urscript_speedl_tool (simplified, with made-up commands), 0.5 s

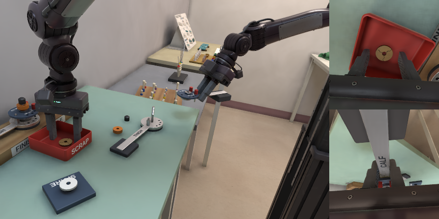R 150 300 758, -49 82 -30, 51 0 -86, 18. L -216 358 535, 0 100 0, -100 0 8, 52. Base. Camera 1224, 5 43 90, 99 -11 0

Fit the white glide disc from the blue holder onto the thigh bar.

right: speedl(in_tool([0.000, 0.000, 0.000, 0.00, 0.00, 0.00]), a=5)
right: rq_move(255)
left: speedl(in_tool([0.070, -0.034, -0.087, 0.00, 0.00, 0.00]), a=5)
left: rq_move(134)
set_base([0.000, 0.000, 0.000])
